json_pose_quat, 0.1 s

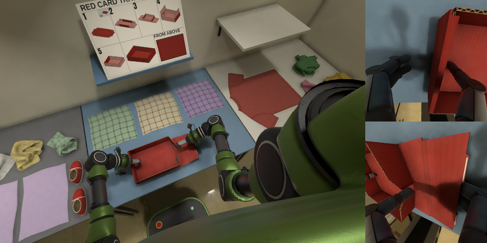R 421 -183 21, 3 50 -86, -4 -86 -51, 46, tips 0 -32 130, 12 31 130, -12 31 130. L 434 121 18, 1 -7 -100, -4 -100 7, 75, tips 0 53 147, 12 -38 145, -12 -38 145. Base. Camera 91 -30 939, 46 -21 -86, -41 -91 0
{"right": {"position": [0.421, -0.183, 0.021], "rotation": [0.262, -0.965, 0.023, -0.007], "gripper": 0.046, "thumb": [0.000, -0.032, 0.130], "index": [0.012, 0.031, 0.130], "middle": [-0.012, 0.031, 0.130]}, "left": {"position": [0.434, 0.121, 0.018], "rotation": [0.033, 0.999, -0.021, 0.003], "gripper": 0.075, "thumb": [0.000, 0.053, 0.147], "index": [0.012, -0.038, 0.145], "middle": [-0.012, -0.038, 0.145]}, "base": [0.000, 0.000, 0.000]}

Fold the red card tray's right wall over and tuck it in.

{"right": {"position": [0.421, -0.182, 0.021], "rotation": [0.261, -0.965, 0.023, -0.007], "thumb": [0.000, -0.032, 0.129]}, "left": {"position": [0.433, 0.124, 0.014], "rotation": [0.039, 0.999, -0.021, 0.001], "gripper": 0.085, "thumb": [0.000, 0.051, 0.146], "index": [0.012, -0.050, 0.146], "middle": [-0.012, -0.051, 0.147]}}
